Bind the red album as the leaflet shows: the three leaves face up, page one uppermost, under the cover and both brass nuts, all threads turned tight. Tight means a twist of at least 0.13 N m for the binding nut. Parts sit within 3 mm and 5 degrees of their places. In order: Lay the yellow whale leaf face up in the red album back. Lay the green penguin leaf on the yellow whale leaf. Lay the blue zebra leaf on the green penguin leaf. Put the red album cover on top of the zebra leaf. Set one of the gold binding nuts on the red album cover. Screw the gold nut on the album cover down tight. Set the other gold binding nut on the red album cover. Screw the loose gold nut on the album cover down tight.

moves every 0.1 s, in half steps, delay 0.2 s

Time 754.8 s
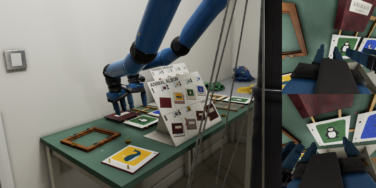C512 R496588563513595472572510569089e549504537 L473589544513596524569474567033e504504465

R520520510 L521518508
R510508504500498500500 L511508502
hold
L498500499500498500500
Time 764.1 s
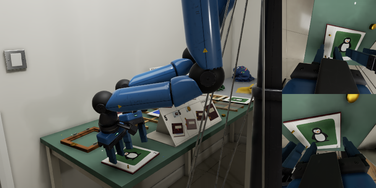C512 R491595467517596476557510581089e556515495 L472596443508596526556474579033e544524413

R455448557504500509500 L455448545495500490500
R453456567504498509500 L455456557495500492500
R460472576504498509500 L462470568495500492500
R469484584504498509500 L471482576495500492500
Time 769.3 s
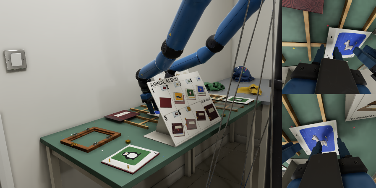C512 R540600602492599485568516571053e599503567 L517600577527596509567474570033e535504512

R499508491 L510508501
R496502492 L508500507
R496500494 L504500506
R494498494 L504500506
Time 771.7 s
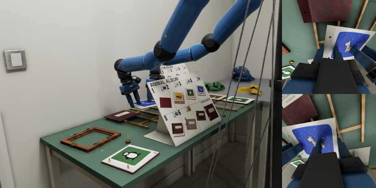C512 R513582577490599488581515557055e590502554 L488581559528596504579475556034e525507500

R494496494
hold
hold
B500500501
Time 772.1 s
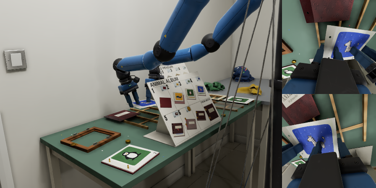C512 R513582576490599487581515557055e590502554 L487581558528596503579475556034e525507500

B500502503
B499504506
B499506509
B499507511
B499508513
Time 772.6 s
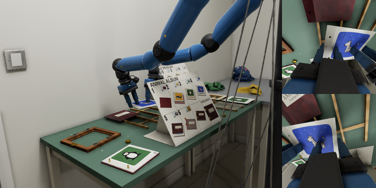C512 R510582573490599487580515558055e588502552 L485581555528596504578475557034e524506497

B498508515
B498509515
B499509516
B499510516
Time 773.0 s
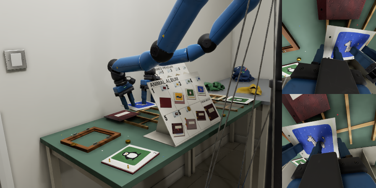C512 R504582565491599487577515562055e582502548 L479581546528596505576475561034e521506490

B498510516
B498509515
B499508515
B499508513
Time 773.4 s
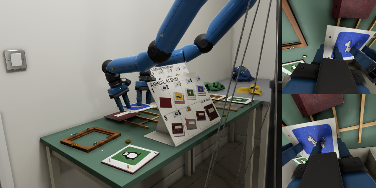C512 R497582556492599486574515565055e576502543 L474581536528596506572475564034e518506482

B499507511
B499505509
B499503506
B499502504
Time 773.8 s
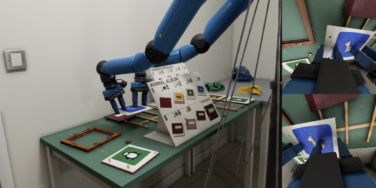C512 R492582550492599486572515568055e572502539 L470581528527596507570475567034e516506477

hold
B500501502
B500502503
B500504506
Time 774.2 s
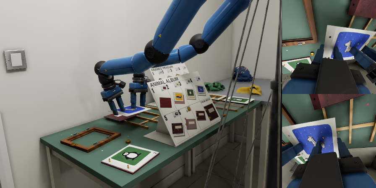C512 R492582548492599486571515569055e571502538 L469581527527596508570475567034e515506475

B499505508
B499506510
R495496493 B499508512
B499509514
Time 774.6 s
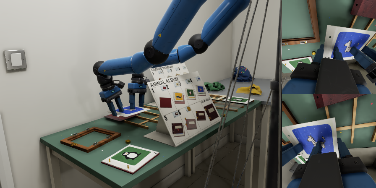C512 R489582545492599486570515570055e568502535 L467581523527596508568475569034e514506471

B498509515
B498509516
L505500503 B498509516
B498510516
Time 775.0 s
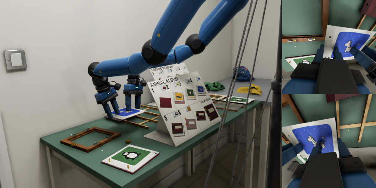C512 R483582534493599486566515573055e563502530 L462581511527596509565475572034e512506463

B498510517
B499509516
B499509515
B499508514
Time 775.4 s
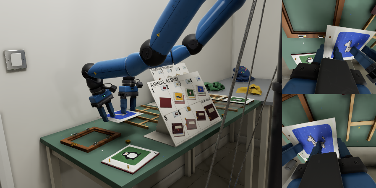C512 R478582524494599485562515577055e558502524 L458581500526596511561475575034e510507455

B499507512
B499506510
B499505508
B499504506
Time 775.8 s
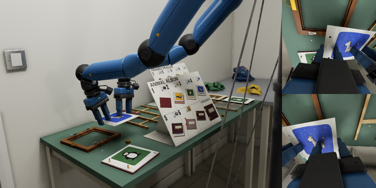C512 R474582517494599485560515579055e554502519 L456581492526596512558475577034e509507448

B499503504
hold
hold
hold
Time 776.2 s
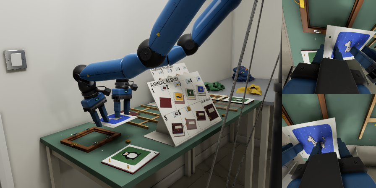C512 R473582513495599485558515580055e553502517 L455581488526596512557475578034e509507446

R500496487 L510500497
R505494476 L514500485
R511494458 L520500470
R517494443 L526498455
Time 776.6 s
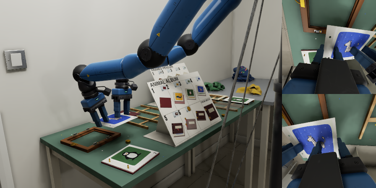C512 R474582513495599485558515580055e555503516 L455581487525596512557475578034e511508444

R525494426 L534496438
R531494416 L541496426
R534494411 L543498420
R537498410 L545502419
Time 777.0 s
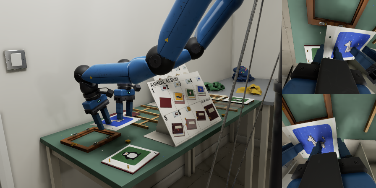C512 R480581498495599485558515580055e562509511 L462581473525596512557475578035e520515436

R538510416 L546512425
R537520423497498500500 L547524433
R537532433 L547538443
R536542445 L547546453501498498500
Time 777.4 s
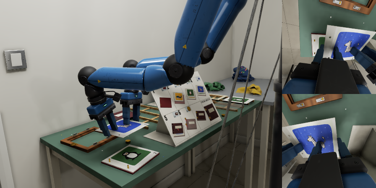C512 R488583483495599485558515580055e569513505 L469582458525596513557475578034e533521428

R532544457 L542548467
R527540468 L535544476
R517528478 L525532486
R509518484 L518522493
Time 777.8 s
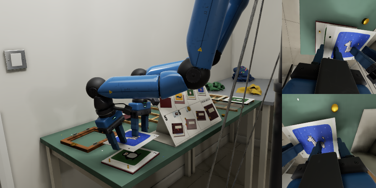C512 R496592473495599485558515580055e574515502 L478592448525596513556475579034e541523424

R503508490 L511512498
hold
hold
hold
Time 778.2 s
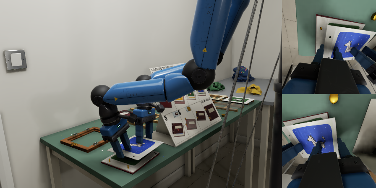C512 R499596471495599485558515580055e575515502 L480596446525596513556475579034e543523424

R490500490 L498502499
R481504486 L491508496
R473508482 L482514491
R469512482 L478516489
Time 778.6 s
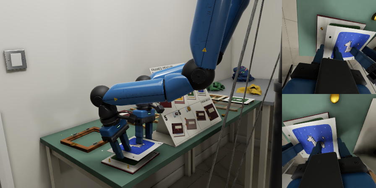C512 R497597470495599485558515580055e573514501 L479597445525596512556475579034e541523424

R475514484 L485516494
R486512489 L496516499
R493510492 L503514502
R496508495 L505512504
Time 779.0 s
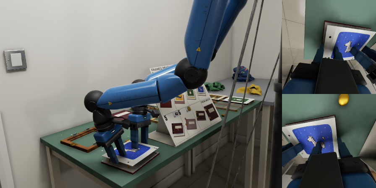C512 R493601468495599485558515580055e566510499 L475601443525596513556475579034e536522424

R496506495 L505510504
R495504494 L505508504
hold
hold
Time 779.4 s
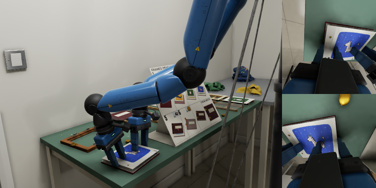C512 R494603468495599485558515580055e564509498 L475603443525596512556475579034e536522424

hold
hold
R495494496 L505500504
L503500502
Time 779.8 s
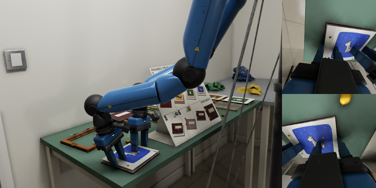C512 R493603468495599485558515580054e564509498 L475603443525596512556475579034e536522424

R497496498 L502500501
R500496500 L500500497
R502494501 L498496496
R504492505 L496492495
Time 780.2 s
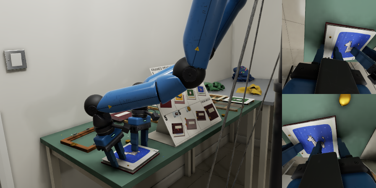C512 R493603468495599484558516580053e565510499 L475603443526596513556474579033e535522424

R502484507 L495482496
R500474507500500500497 L493472500
R489464514502500501500 L487464508500500503500
R476456522 L477456518502498504500
